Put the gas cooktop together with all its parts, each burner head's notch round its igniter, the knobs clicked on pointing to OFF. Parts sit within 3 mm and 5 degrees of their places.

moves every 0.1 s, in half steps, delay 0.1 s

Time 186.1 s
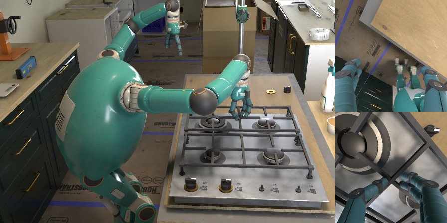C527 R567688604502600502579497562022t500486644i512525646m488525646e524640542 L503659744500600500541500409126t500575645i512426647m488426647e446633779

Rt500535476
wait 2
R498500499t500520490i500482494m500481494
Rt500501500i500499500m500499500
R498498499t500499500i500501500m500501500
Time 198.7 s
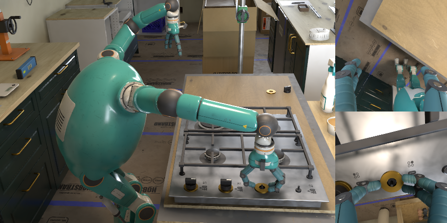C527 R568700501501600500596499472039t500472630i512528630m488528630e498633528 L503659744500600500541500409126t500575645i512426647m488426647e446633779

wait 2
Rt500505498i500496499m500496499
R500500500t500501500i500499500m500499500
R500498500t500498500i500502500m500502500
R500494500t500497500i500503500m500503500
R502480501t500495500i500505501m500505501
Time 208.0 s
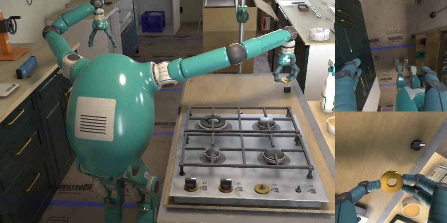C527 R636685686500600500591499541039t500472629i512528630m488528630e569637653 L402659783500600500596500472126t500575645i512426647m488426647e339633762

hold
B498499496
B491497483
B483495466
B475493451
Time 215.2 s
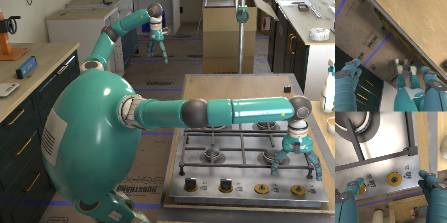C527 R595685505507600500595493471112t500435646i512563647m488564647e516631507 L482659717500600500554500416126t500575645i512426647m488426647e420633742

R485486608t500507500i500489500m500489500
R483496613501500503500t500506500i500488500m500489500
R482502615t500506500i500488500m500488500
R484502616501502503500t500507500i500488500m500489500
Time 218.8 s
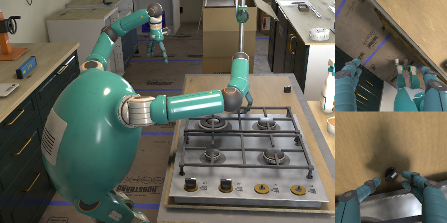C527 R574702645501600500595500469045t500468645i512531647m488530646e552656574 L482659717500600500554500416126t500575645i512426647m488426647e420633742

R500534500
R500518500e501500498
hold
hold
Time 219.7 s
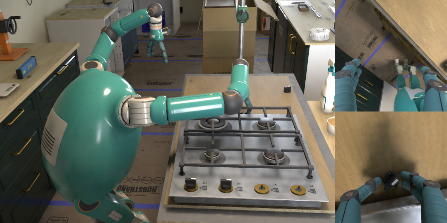C527 R574707645501600500595500469039t500472646i512526647m488528647e552657574 L482659717500600500554500416126t500575645i512426647m488426647e420633742

Rt500506500i500494500m500494500
Rt500506500i500494500m500495500
Rt500500499i500499500m500494500
Rt500510497i500492498m500493498
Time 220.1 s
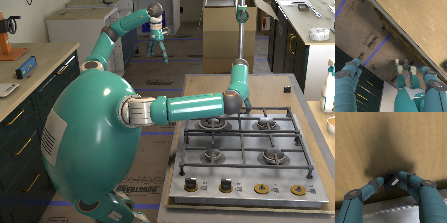C527 R574707645501600500595500469030t500476646i512522648m488523647e552657574 L482659717500600500554500416126t500575645i512426647m488426647e420633742

Rt500527488i500479492m500480493
Rt500540477i500469485m500470486
R500498500t500534482i500474488m500474488
R500484500t500532484i500474489
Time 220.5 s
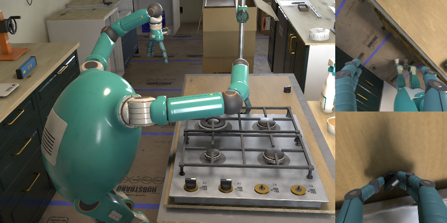C527 R574707645500600500595500469025t500479645i512520647m488521647e552657574 L482659717500600500554500416126t500575645i512426647m488426647e420633742

R500466500
R500442500m500474489
R501424498
R502416490500502500500
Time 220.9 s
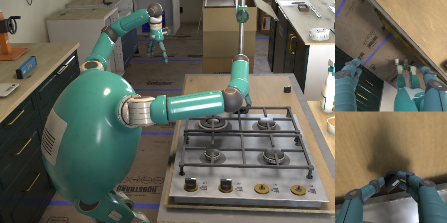C527 R574697645501600500595500469025t500479645i512520647m488521647e552652575 L482659717500600500554500416126t500575645i512426647m488426647e420633742

R503418475499504502500
R506436443499506502500e495454454
R509458414500510500500e494456418
R513480396500512500500
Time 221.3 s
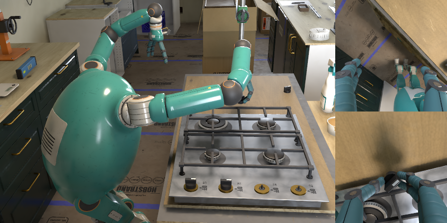C527 R575682636500600500594500466025t500479645i512520647m488521647e551643565 L482659717500600500554500416126t500575645i512426647m488426647e420633742

R514494390500512500500
R513500387499512502500
R512500389499512502500
R512500389500512500500
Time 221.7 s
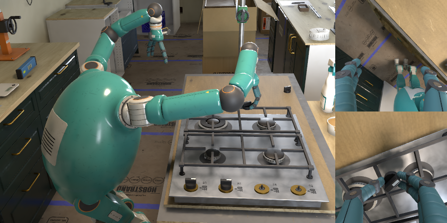C527 R578680612500600501590500457025t500479645i512520647m488521647e547642544 L482659717500600500554500416126t500575645i512426647m488426647e421633742

R513500387498512499500
R513500387497512501500
R512500389499512502500
R514500390500514500500
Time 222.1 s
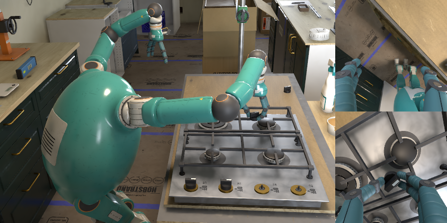C527 R580681587500600500586500449025t500479645i512520647m488521647e538640526 L482659717500600500554500416126t500575645i512426647m488426647e421633742

R514498390500514500500
R512498389500512500500
R513500387498512499500
R513500387498512499500
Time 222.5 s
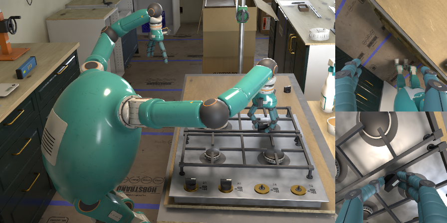C527 R583680563500600501581500441025t500479645i512520647m488521647e527637513 L482659717500600500554500416126t500575645i512426647m488426647e421633742

R512500389500512500500
R512500389500512500500
R514498390497512501500
R515498388498512499500
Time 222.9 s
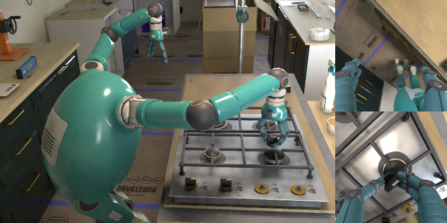C527 R586680538500600500575500434025t500479645i512520647m488521647e518634507 L482659717500600500554500416126t500575645i512426647m488426647e421633742

R513500387500512500500
R512500389500514500500
R512504389498514499500
R513516396498512499500t500533483i500472487m500472487
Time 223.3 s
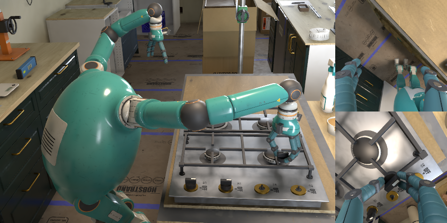C527 R589680514500600501568501427025t500479645i512520647m488521647e515633506 L482659717500600500554500416126t500575645i512426647m488426647e421633742

R511530406498510499500t500535482i500471487m500470486
R509530429498508499500t500538478i500467484m500467484
R505520452t500540476i500466483m500465482
R503510475t500541474i500465481m500464481
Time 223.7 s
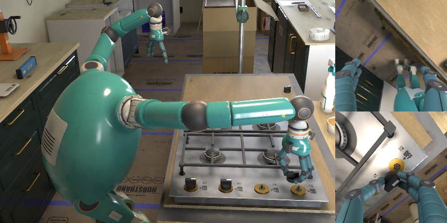C527 R591686496500600500563500422025t500479645i512520647m488521647e518634506 L482659717500600500554500416126t500575645i512426647m488426647e421633742

hold
hold
hold
R500498500500502500500
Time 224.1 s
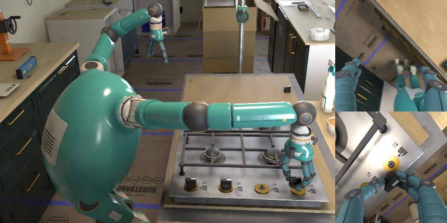C527 R591687494500600500563500422024t500479644i512520646m488521646e518635507 L482659717500600500554500416126t500575645i512426647m488426647e421633742

hold
R501500503
R513506510497500501500
R525508518496498505500
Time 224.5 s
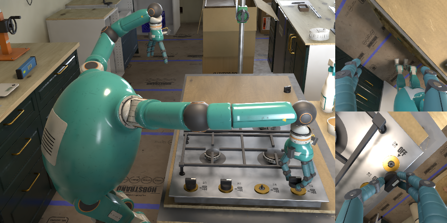C527 R592687494500600500562500421024t500479644i512520646m488521646e519635507 L482659717500600500554500416126t500575645i512426647m488426647e421633742

R524510520496498505500
R519510516494500504500
R512508508
R505510504
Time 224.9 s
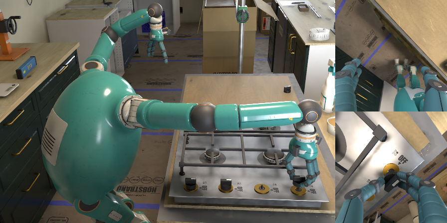C527 R596689498497600496562499422024t500479644i512520646m488521646e525639511 L482659717500600500554500416126t500575645i512426647m488426647e421633742

R500510500
R501512498
R500514500
R500514500
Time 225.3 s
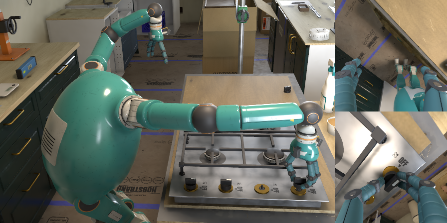C527 R597691498497600496562499422024t500479644i512520646m488521646e525639511 L482659717500600500554500416126t500575645i512426647m488426647e421633742

hold
R500502500
hold
hold
R500508500
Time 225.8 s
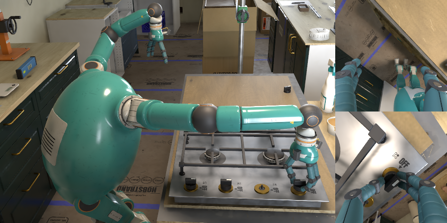C527 R597693498497600496562499422024t500479644i512520646m488521646e525639510 L482659717500600500554500416126t500575645i512426647m488426647e421633742

R498516499
R498520499
R500520500
R500528500
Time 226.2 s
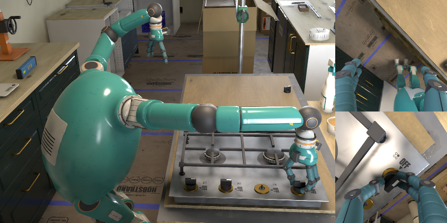C527 R597694498498600496562498422024t500479644i512520646m488521646e524639510 L482659717500600500554500416126t500575645i512426647m488426647e421633742

R501534498t500541474i500465483m500465483
R501534498
hold
hold
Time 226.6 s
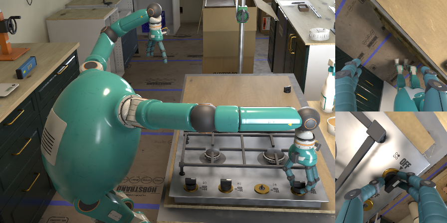C527 R596695498499600496562497422024t500480644i512520646m488521646e524639510 L482659717500600500554500416126t500575645i512426647m488426647e421634742

R503522499
R503512499
R503504499
R501498498
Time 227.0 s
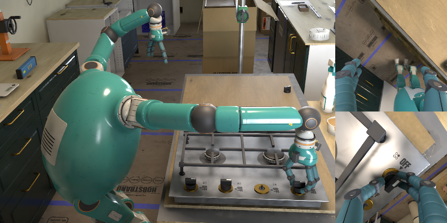C527 R597695498498600496562498422024t500480644i512520646m488521646e524639510 L482659717500600500554500416126t500575645i512426647m488426647e421634742

R501498498
R501498498
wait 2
R501500498t500523490i500481493m500481493
Rt500501500i500499500m500499500
Rt500499500i500501500m500501500
R500498500t500498500i500503500m500503500
R500486500t500498500i500503500m500503500
